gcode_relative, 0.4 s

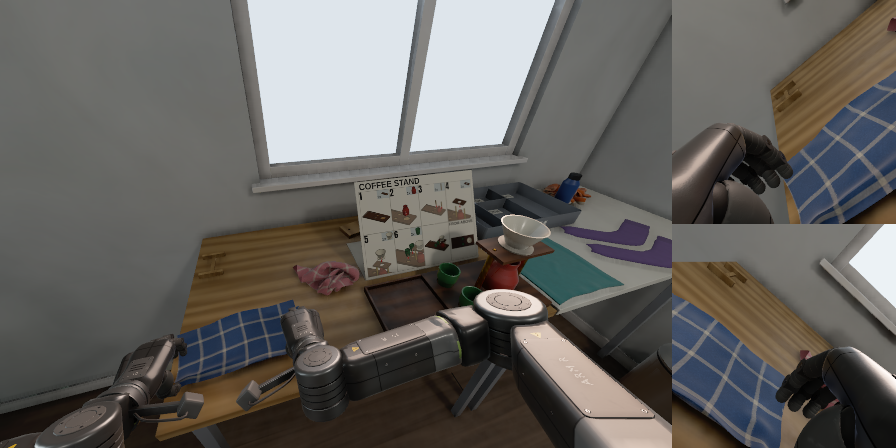R 457 28 829, 35 6 -94, 91 22 35, 49, tips 15 13 124, 21 77 125, 4 76 125, -12 77 122, -28 78 109. L 424 258 833, 34 5 -94, -93 -11 -34, 47, tips 15 -15 124, 21 -77 126, 4 -76 126, -12 -77 122, -27 -79 109. Base. Camera 125 -12 1353, 82 -13 -55, -14 -99 1

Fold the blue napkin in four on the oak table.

T1 G91 G1 X6.6 Y20.4 Z21.5 A-3.1 B2.9 C15.2 S44.6
T1 M100 (thumb) 0.0 1.3 -0.1
T2 G91 G1 X26.7 Y40.3 Z61.5 A-0.6 B10.7 C-9.2 S44.5
